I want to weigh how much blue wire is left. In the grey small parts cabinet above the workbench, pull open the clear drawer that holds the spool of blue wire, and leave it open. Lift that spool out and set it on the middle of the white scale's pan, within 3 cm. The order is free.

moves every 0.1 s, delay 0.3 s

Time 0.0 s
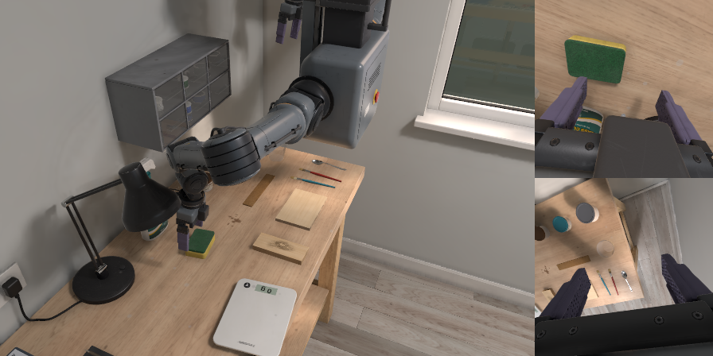C535 R519637671485599497553511584094e605575682 L448721495489599504475501403094e486614437

hold
B497500504
B490499515
B480497529
B470496543
B462494554
B457493563
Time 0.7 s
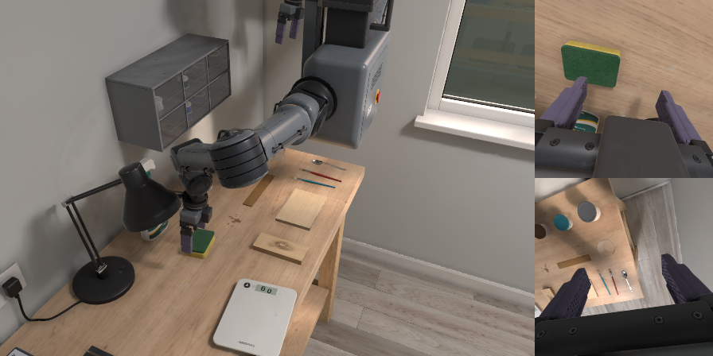C535 R518637669485599496550511586094e604575682 L452721491489599504478501403094e490614435

B454492568
B452492571
B452492570
B455493566
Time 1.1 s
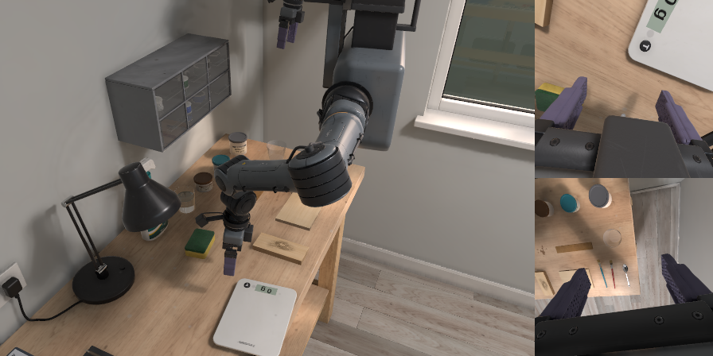C535 R517637657487599494534510593094e600575684 L484721470488599502495501400094e527614422

B460494558
B467495548
B475496537
B484498524
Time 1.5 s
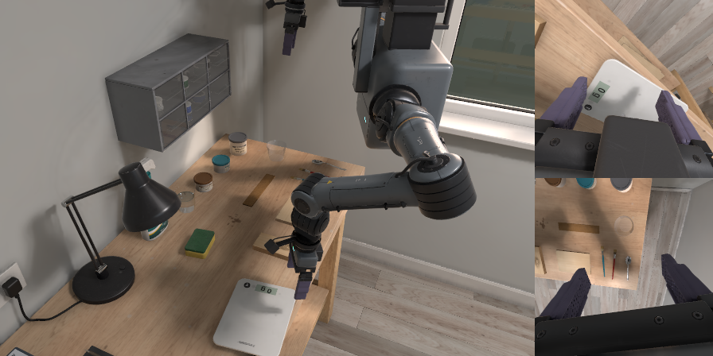C535 R520637642488599491514510598094e594575686 L526721453488599500516502401094e579614415

hold
hold
hold
hold
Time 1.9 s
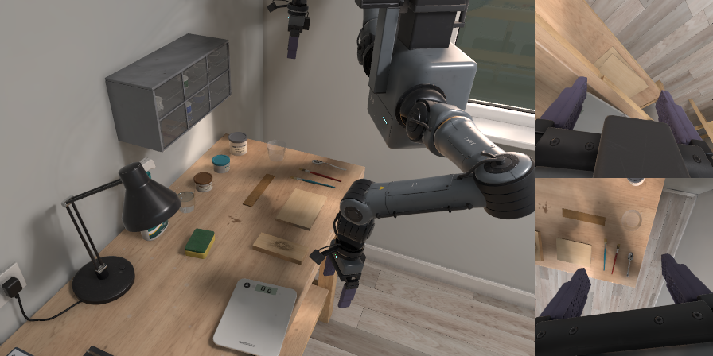C535 R522637635489599490504510599094e591575687 L547721448488599498526502403094e608614415

hold
hold
hold
L492494512502493502500
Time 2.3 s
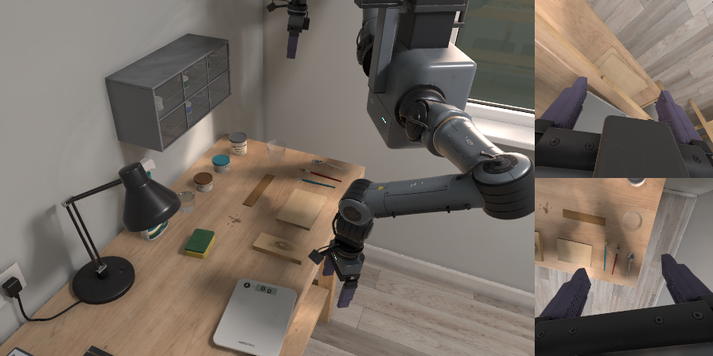C535 R521637636489599490505511599094e591575687 L546721448488599498526501403094e608614415

L483487525504485504500
L476482536506479505500
L473480541508476506500
L477483534507480505500
L484488524505486503500
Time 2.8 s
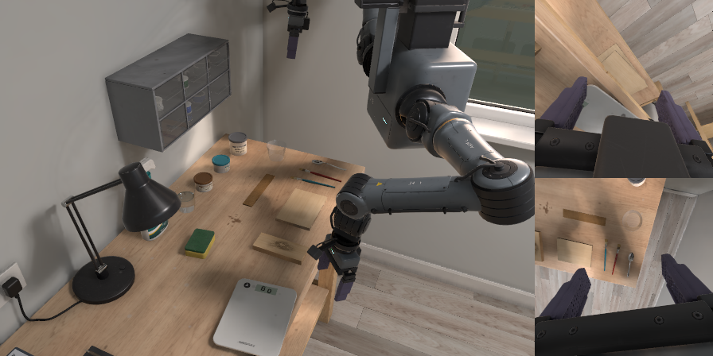C535 R522637635489599490505511599094e591575687 L542718453485599500536505407094e607618415

L487490519504489503500
L487490519504489503500e481516503
L487491520505488502500e477503503
L485489521506488502500e476497503
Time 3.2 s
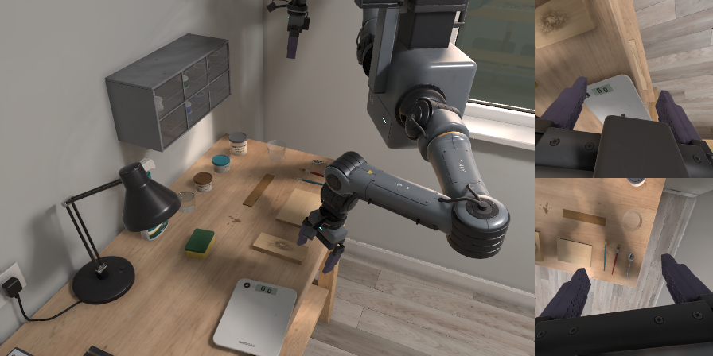C535 R522637635489599490505510599094e591575687 L533711468477597504561518423094e600639414

L484488524506487502500e474497502
L484488525506486503500e472496504
L481486528508485503500e470493506
L475481536511480503500e460491510
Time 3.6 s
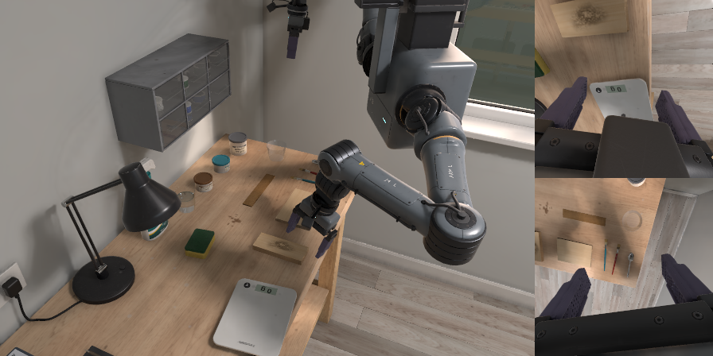C535 R522637635489599490505510599094e591575687 L527706477472596507573526437094e590642416

L470476544513475504500e449489517
L468475548515474504500e448482522
L468475548516474504500e452473524
L469475547517475503500e457466526
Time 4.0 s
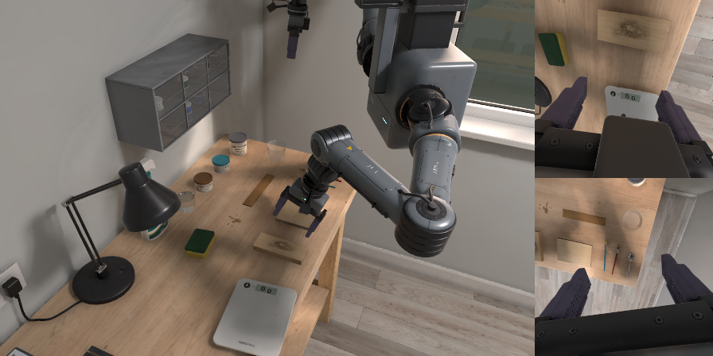C535 R522637635489599490505510599094e591575687 L518700490466593511585536461094e575640419

L469475548518476502500e462460529
L469475547518476502500e466460532
L468474547519476502500e469472533
L469474547520476501500e471486533
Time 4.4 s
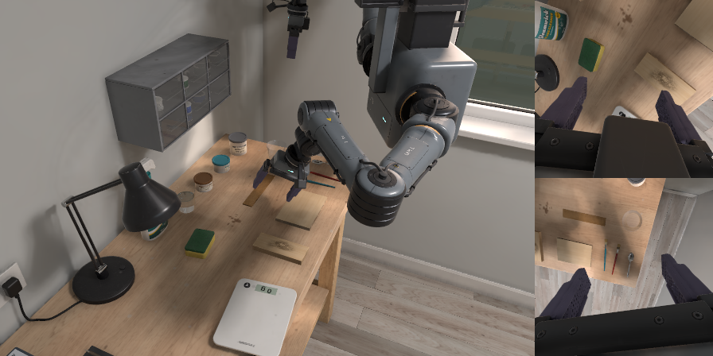C535 R521637635489599490505510599094e591575687 L504688511455588517589545506094e553628430

L469475547521477501500e473492535
L469475548521478501500
L470475547521479500500
L470475546521480500500
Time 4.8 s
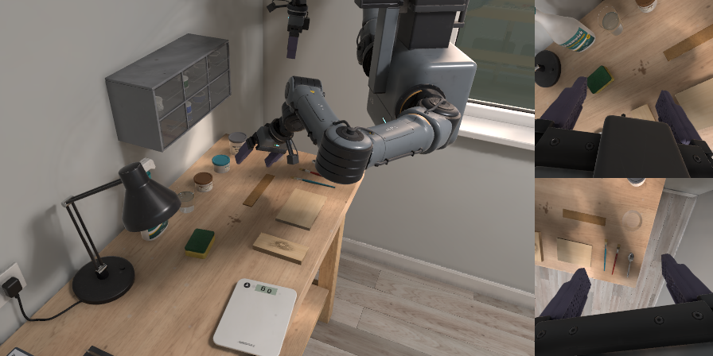C535 R522637635489599490505510599094e591575687 L490677532446581523578538550094e539616445

L473478542520482500500
L478482534517486500500
L484487523513490500500e493499517
L492493511
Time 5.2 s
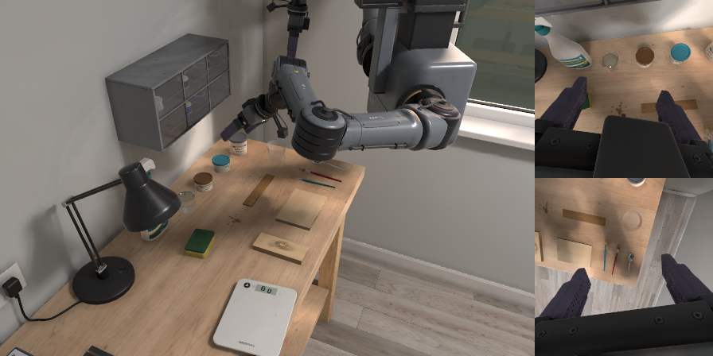C535 R522637635489599490505510599094e591575687 L476666553437572528555517582094e528614462

hold
hold
hold
L492499508
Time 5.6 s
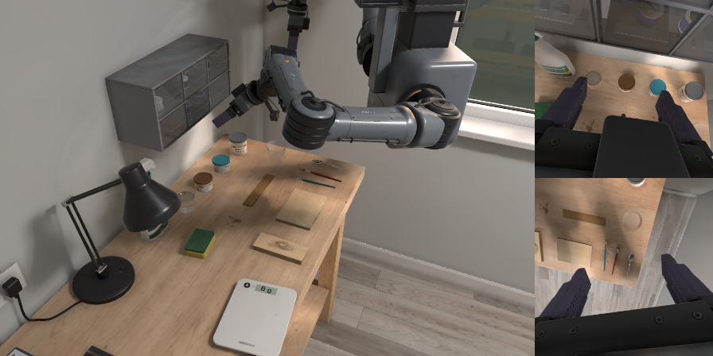C535 R521637636489599490505510599094e591575687 L468660564433567531542500591094e524613470

L484499515500499500500
L478499519
L475499519500499500500
L476499516
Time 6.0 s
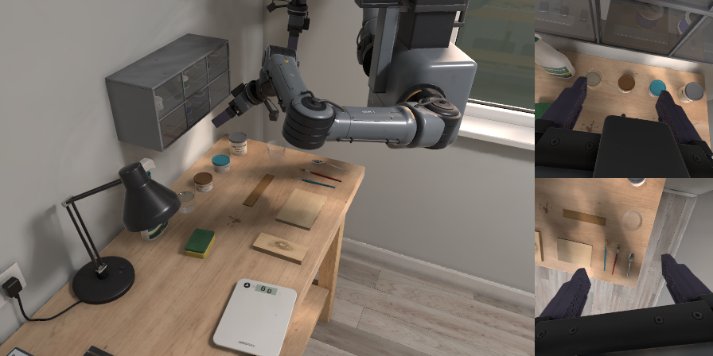C535 R522637635489599490505511599094e591575687 L467660566433567531542500591094e524613471

L479499513
L484500508
L489500505
L495500502
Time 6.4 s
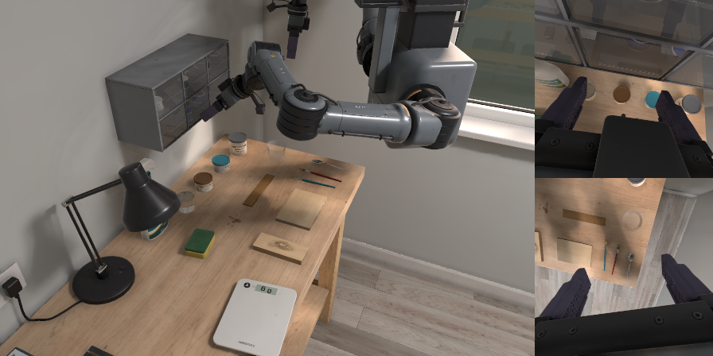C535 R522637636489599490505510599094e591575687 L457660574432567530540500591094e521614481

L499500501
hold
L500500500
L500500500501500500460
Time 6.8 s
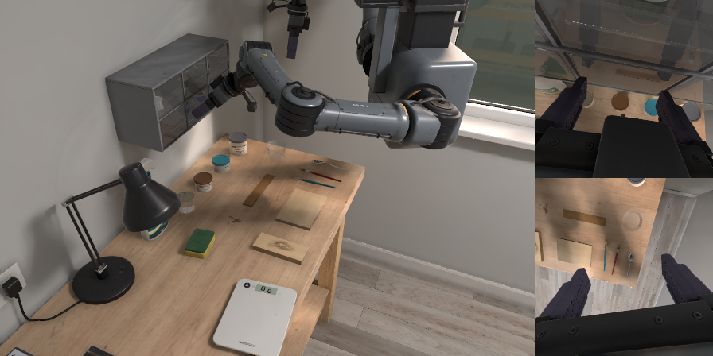C535 R522637635489599490505510599094e591575687 L452660576432567530540500591094e520614485

L499500500501500500460
L499501500500500500460
hold
L500500500500500500460
L500500501500500500490
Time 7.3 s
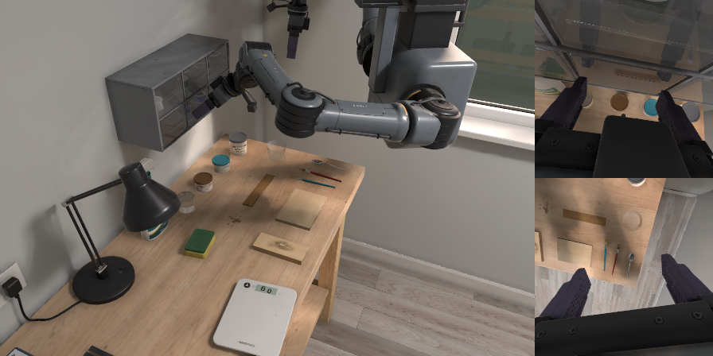C535 R522637635489599490505511599094e591575687 L451660576432567530541500591094e520615484

L501500500500500500490
L506500498500500500490e501495498
L512500495
L521500492
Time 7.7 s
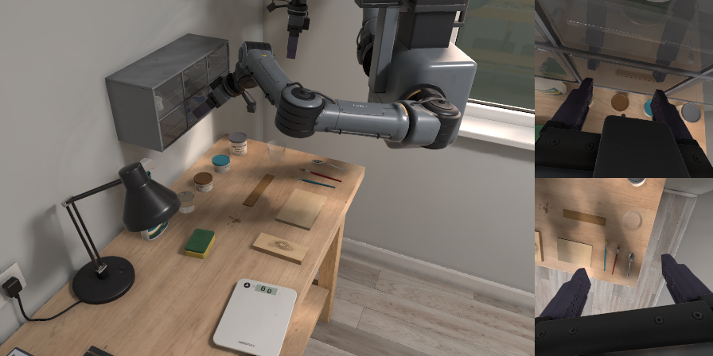C535 R522637635489599490505511599094e591575687 L451660576432567530540500591079e520615485

L529500488
L535500486
L537500485
L535499486e506494484
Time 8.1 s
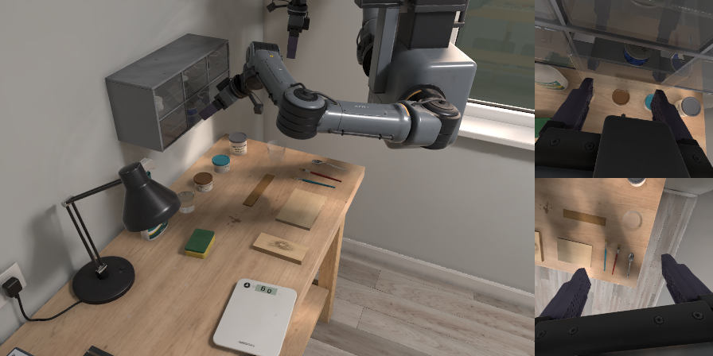C535 R521637635489599490505511599094e591575687 L458660573432567530540500591079e521614481

L531499488e507487487
L523499491e508481491
L516499494e506485494
L509499498
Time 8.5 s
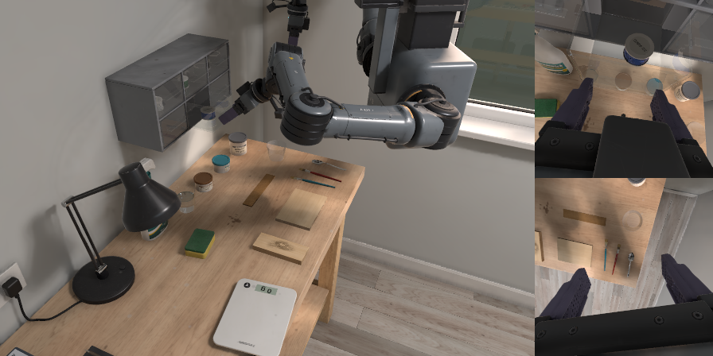C535 R522637635489599490505511599094e591575687 L474660566432567530540500592079e523613473

hold
L501499501
hold
L501499501500500500510
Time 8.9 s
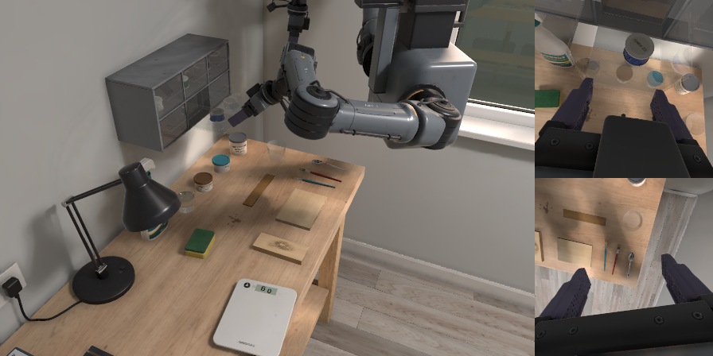C535 R522637635489599490505511599094e591575687 L479660564432567530540500592079e526607470

L500499501500500500509
hold
hold
L500500501
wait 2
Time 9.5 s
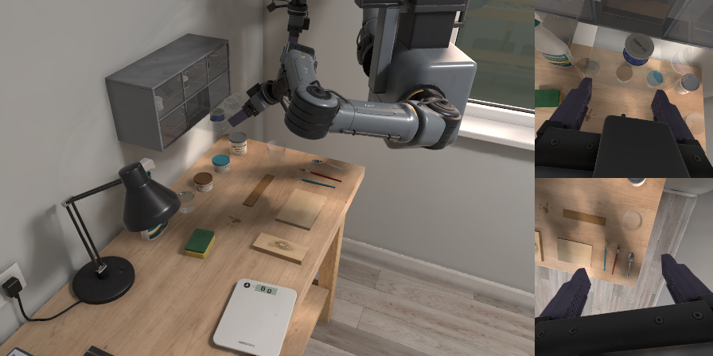C535 R522637635489599490505511599094e591575687 L479660564432567530540500592088e526607470

hold
L501499500500501500500
L502493499499503499500
L504486498497506498500
L508477497496510497500e510483490
L509470497494513495500e515471489
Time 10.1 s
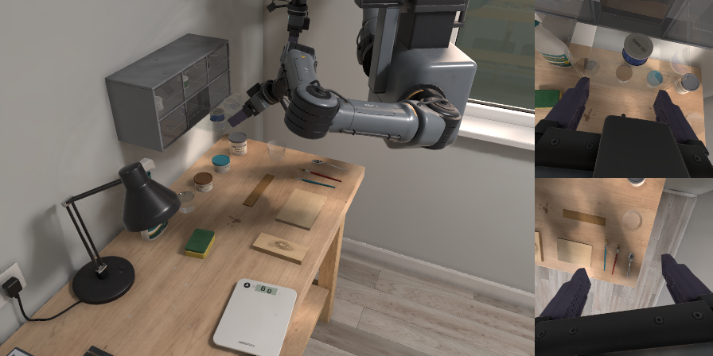C535 R522637636489599490505511599094e591575687 L480660564432567530541500591088e526607470

L504466499490520492500e514472494
L496467503488526490500e508480504
L485479508487529489500e498487519
L476494512488528489500e494484535
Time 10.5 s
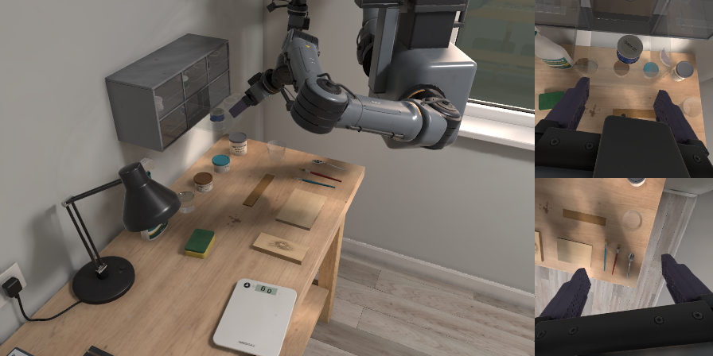C535 R522637635489599490505511599094e591575687 L483650563440572535553504585088e530599466

L475501512490523491500e497480541
L479502508492518494500
L488501504495510497500
hold
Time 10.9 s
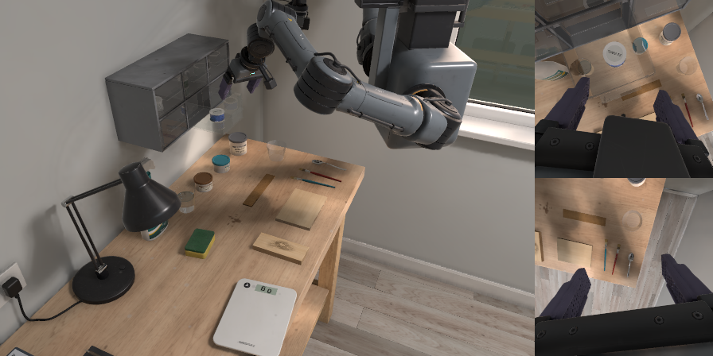C535 R521637635489599490505510599094e591575687 L477641566469587538584506554088e531591474

hold
hold
L500500500500500500478
hold
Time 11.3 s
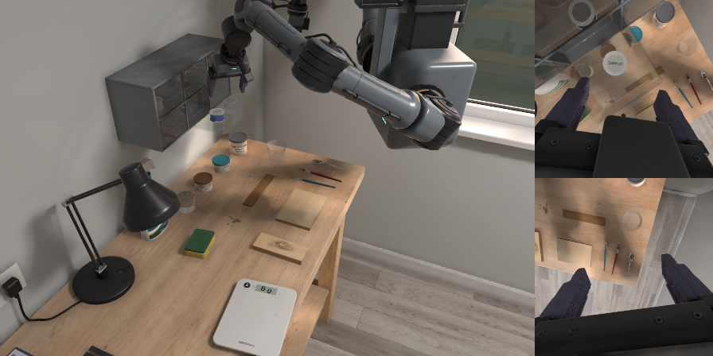C535 R522637636489599490505510599094e591575687 L471641568481591536592504539088e530588485

hold
hold
hold
hold
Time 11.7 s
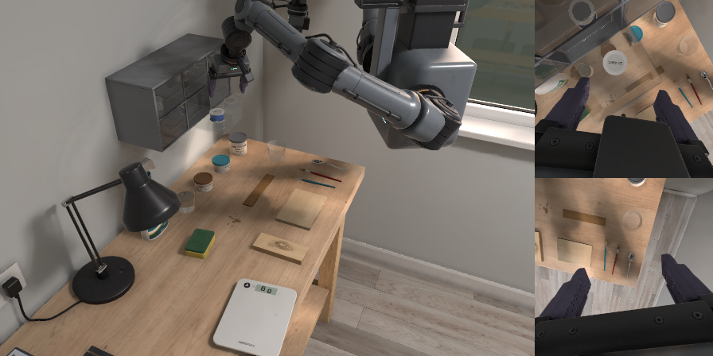C535 R522637635489599490505511599094e591575687 L471642568481591536592504539083e530588485

L499501501
L494502504498505498500
L488504506496510496500e500492533
L486507508495511495500e502491541
L487511508495510496500e501497542
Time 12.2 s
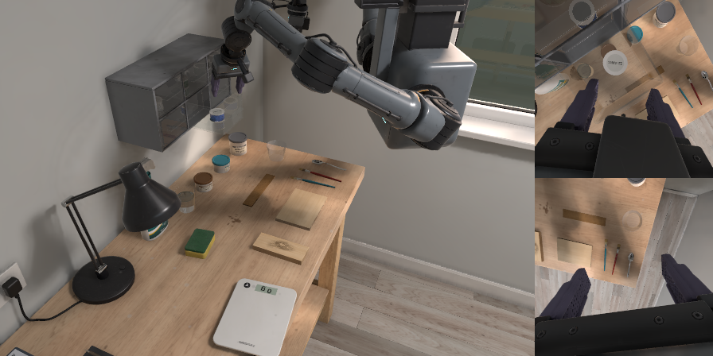C535 R522637635489599490505511599094e591575687 L471642568481591535592504539066e530588485

L491515507497506498500
L494518505
L496520504
L497520505
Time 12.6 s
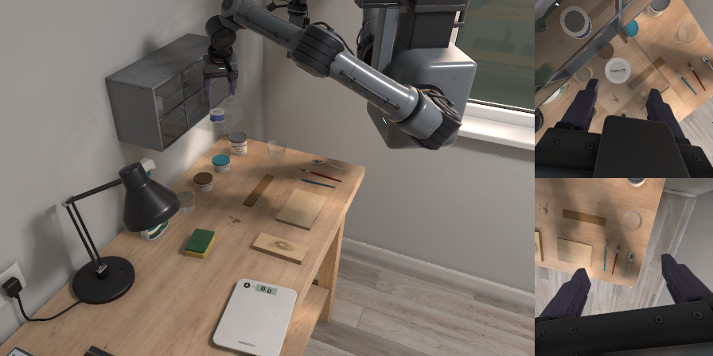C535 R521637635489599490505510599094e591575687 L465645572492595531597500524066e530585502

L498521505
L498521505
L497520505
L497518505
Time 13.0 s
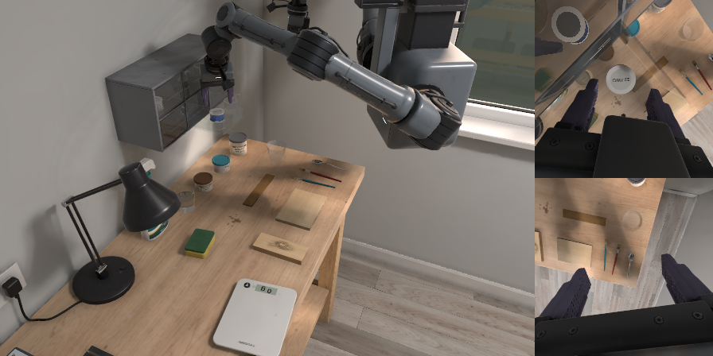C535 R522637635489599490505510599094e591575687 L463653574493595531597500522066e528590505

L498515503
L499510502
L499505501
hold
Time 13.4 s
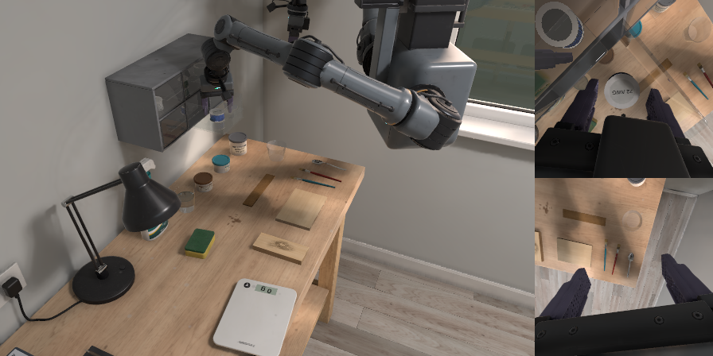C535 R522637635489599490505511599094e591575687 L462662576493595530597500522066e525595506

L500500500
hold
L500500500500500500460
L500500500500500500460
L500500500500500500460
hold
L500500500500500500460
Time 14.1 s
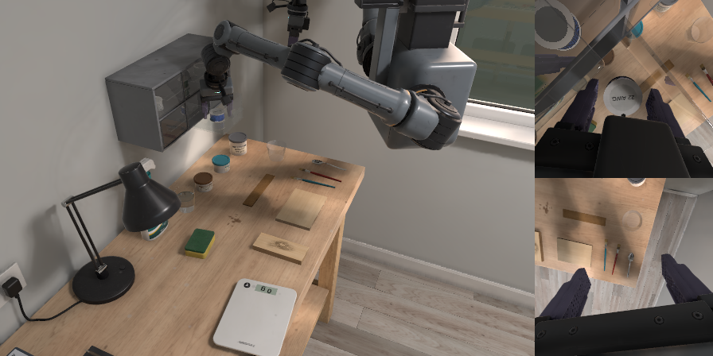C535 R522637635489599490505511599094e591575687 L462665577493595531597500523066e525597506

L500500500500500500490
L500500500500500500490
L500500500500500500490
hold
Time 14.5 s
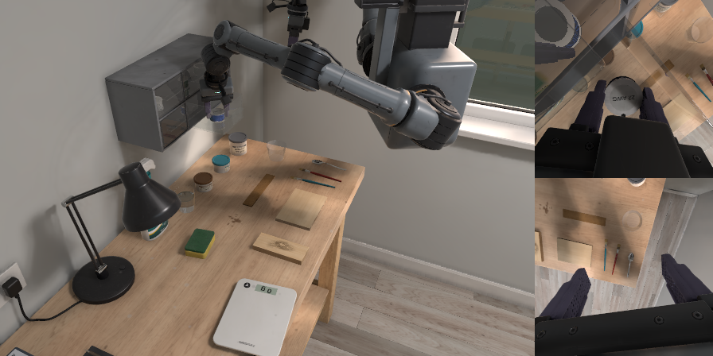C535 R522637635489599490505511599094e591575687 L462665577493595531597500523047e525597506

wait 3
L501499500
L501493498
L501486496
L502478495
L504471493
L505463491
L506459488
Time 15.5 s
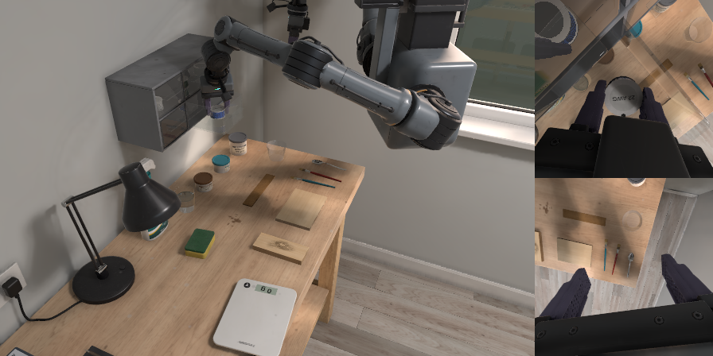C535 R522637635489599490505511599094e591575687 L462661575493595531597500523047e525595505

L507461479500497500500e513475487
L508467469500493500500e516474473
L510480459500489500500e514482458
L511493452500485499500e511493449
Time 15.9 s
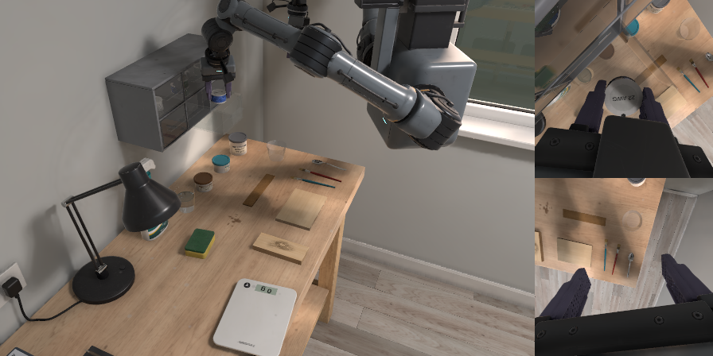C535 R522637636489599490505511599094e591575687 L465644571493595531597500523047e529587504

L511501449500484499500e511499446
L511506448499484500500e516497450
L511512450499486500500e518500454
L511517453500487499500e516507457
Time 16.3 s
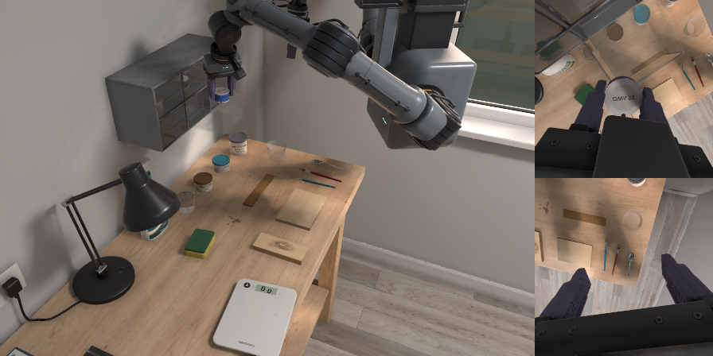C535 R522637635489599490504511599094e591575687 L469637551487595529591500542047e535579486

L509520457500485499500
L508523460500483500500
L508527460500483500500
L509530458500485500500
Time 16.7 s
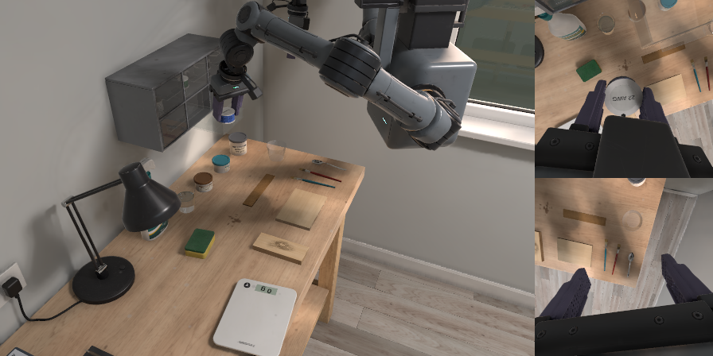C535 R522637635489599490505511599094e591575687 L474643530481595525579500561047e542580464

L509531457500485500500e516517469
L509532457500485500500e517516472
L509532458500485500500
L510532458500485500500
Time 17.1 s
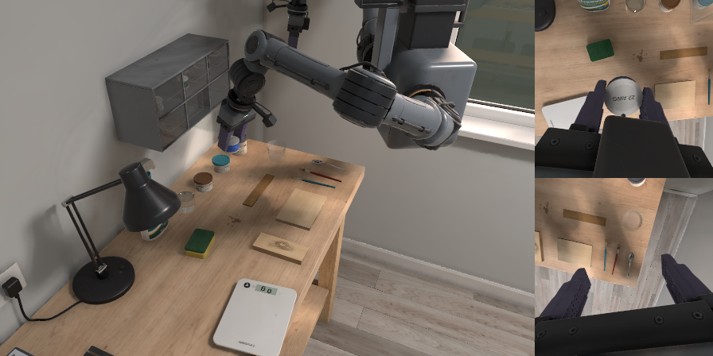C535 R522637635489599490505511599094e591575687 L478656511475595520562500579047e548588448

L510532457499485500500
L509531457499485500500
L509531457500485500500e520518480
L510532457500485500500
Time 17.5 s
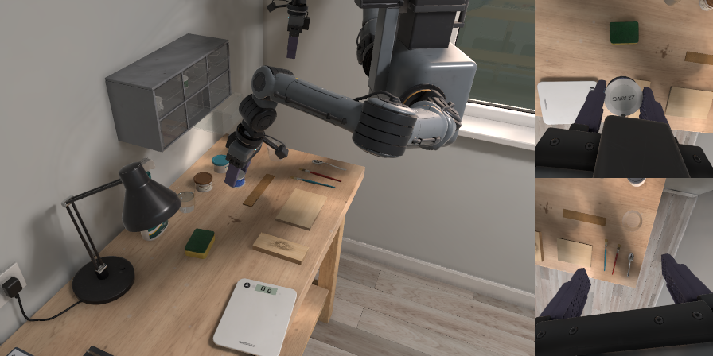C535 R522637635489599490505511599094e591575687 L482670492471595513542500591047e556597436

L510531457500485500500
L510532458500486500500
L509532457500485500500
L510531458500485500500
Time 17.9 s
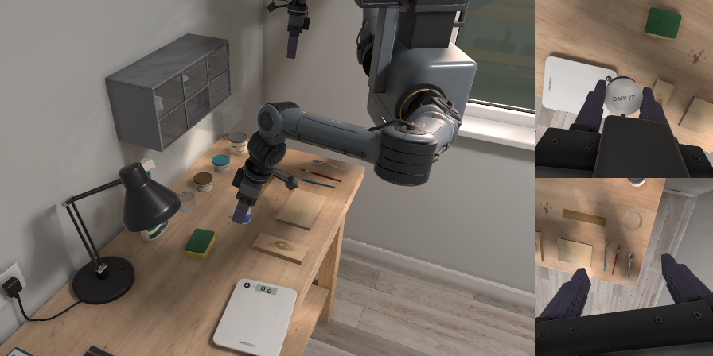C535 R522637635489599490505511599094e591575687 L486684473469595506519500598047e565606426

L509528463499484500500
L507527468499483500500
L506531471500488500500
L506536474500494500500
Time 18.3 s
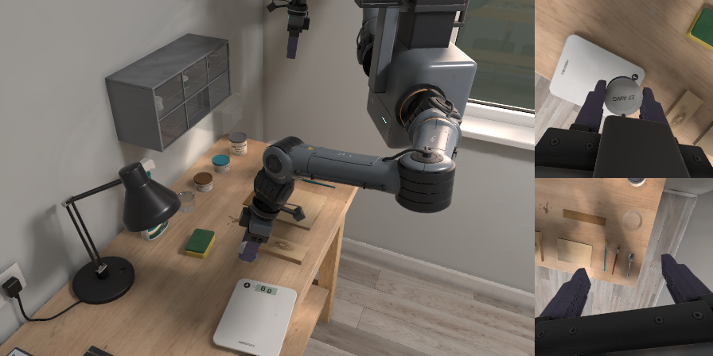C535 R522637635489599490505511599094e591575687 L491698454469595499496500600047e574615420

L506538479500497500500
L504536485
L502531490
L501524495
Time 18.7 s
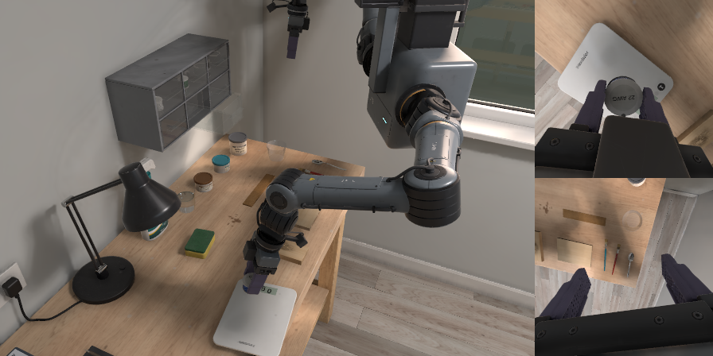C535 R522637635489599490505511599094e591575687 L493713442470595494481500598047e577622418

L501513498
hold
hold
hold
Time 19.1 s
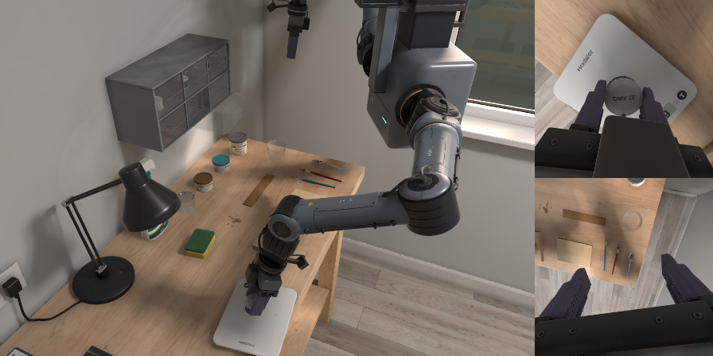C535 R522637636489599490505510599094e591575687 L494726438470595494480500598047e577626418

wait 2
L499499500
hold
L499500501
hold
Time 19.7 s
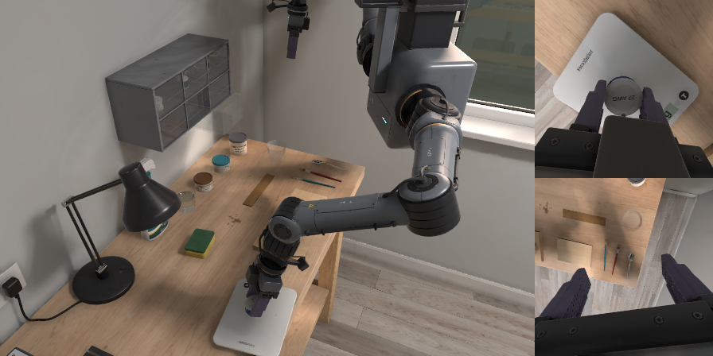C535 R522637635489599490505511599094e591575687 L494726438470595494480500598047e577627418

L500500500
hold
L500503500
L500510500
L501514500
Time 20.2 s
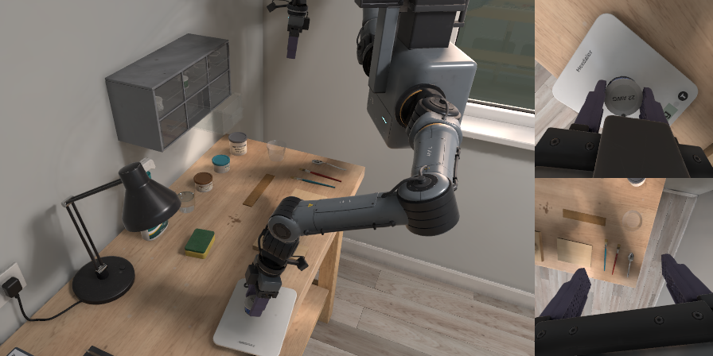C535 R522637635489599490505511599094e591575687 L494726438470595494480500598047e577627418

L501515500
L501514499e500508501
L501512499e501510500
L500509500
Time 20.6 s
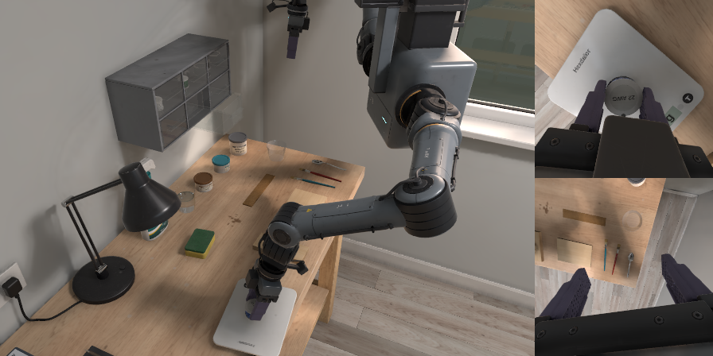C535 R522637635489599490505511599094e591575687 L494730438470595494480500598047e576628418

L499506500
L500504500
hold
hold
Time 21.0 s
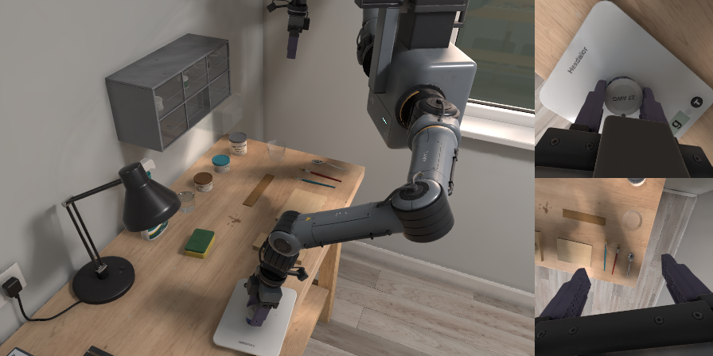C535 R522637635489599490505511599094e591575687 L494736438470595494480500598047e575631418

L501501500500500500540
L501501500500500500540
L500501500500500500540
L500501500500500500540
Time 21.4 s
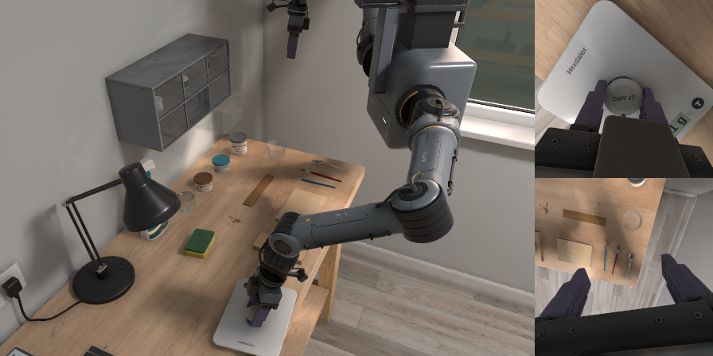C535 R521637635489599490505511599094e591575687 L494736438469595494480500598047e575631418

L500500500500500500536
hold
hold
hold
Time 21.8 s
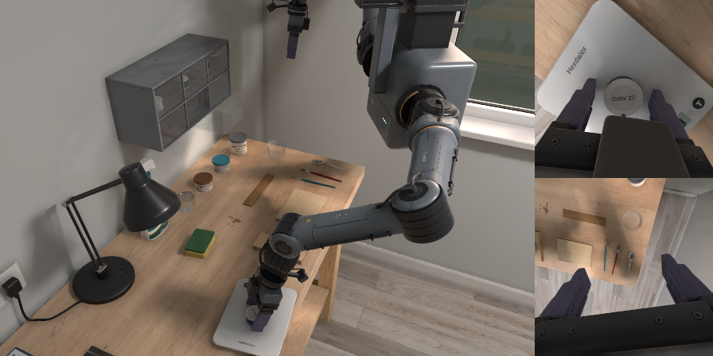C535 R522637635489599490505511599094e591575687 L495736438469595494480500598080e575632418

hold
hold
hold
hold
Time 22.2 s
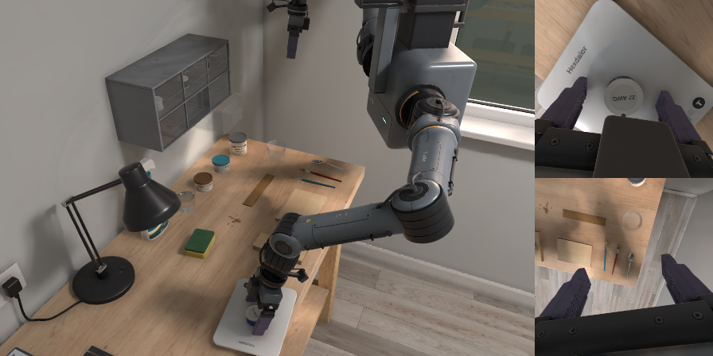C535 R522637635489599490505511599094e591575687 L495736438469595494480500598094e575632418

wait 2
L502495500
L506488501
L512478502
L517468503499500502500
L518463504498500506500
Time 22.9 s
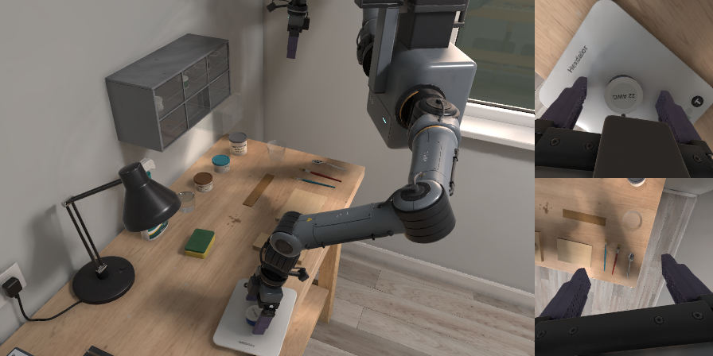C535 R522637636489599490505511599094e591575687 L495735438469595494480500598094e576631418

L517464503498500510500
L514468503498500512500
L511473503498500511500
L507482502499500507500
